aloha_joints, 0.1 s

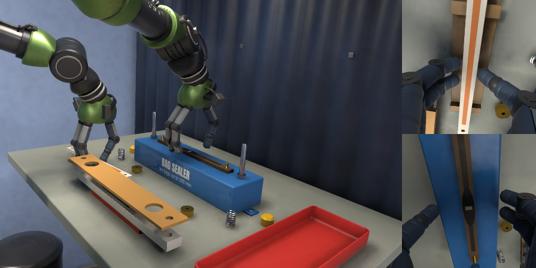R joints -27 18 58 -24 -44 -140, 568 -7 87, -4 0 -100, -100 1 4, 74, tips 0 -46 145, 12 45 146, -12 46 146. L joints -14 -10 81 -21 -37 -147, 419 161 30, -4 0 -100, 99 11 -4, 20, tips 0 19 146, 12 -19 147, -12 -19 147. Torso joints 835. Base. Camera 83 -554 313, 66 71 -26, 74 -67 7
[-0.241, -0.175, 1.420, -0.362, -0.648, -2.565, 0.16, 0.000, 0.019, 0.146, 0.012, -0.019, 0.147, -0.012, -0.019, 0.147, -0.467, 0.317, 1.010, -0.417, -0.769, -2.443, 0.59, 0.000, -0.046, 0.145, 0.012, 0.045, 0.146, -0.012, 0.046, 0.146, 0.835, 0.000, 0.000, 0.000]

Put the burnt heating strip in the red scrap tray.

[-0.240, -0.173, 1.416, -0.360, -0.647, -2.566, 0.01, 0.000, 0.011, 0.143, 0.012, -0.012, 0.145, -0.012, -0.013, 0.145, -0.467, 0.325, 0.977, -0.428, -0.746, -2.428, 0.41, 0.000, -0.033, 0.131, 0.012, 0.032, 0.132, -0.012, 0.033, 0.132, 0.835, 0.000, 0.000, 0.000]
